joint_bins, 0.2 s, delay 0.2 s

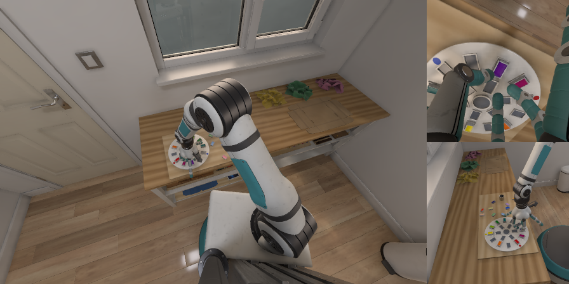R joints -46 43 108 0 29 -38, 404 365 67, 0 0 -100, 11 99 0, 29, tips 0 -23 146, 112 -37 130, 13 18 147, -13 19 146, -112 -36 130. Torso joints 693. Camera 11 196 886, 54 5 -84, 9 -100 0

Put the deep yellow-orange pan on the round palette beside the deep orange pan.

146 124 137 128 124 105 48 128 128 128 128 128 128 128 128 128 128 128 128 128 128 128 128
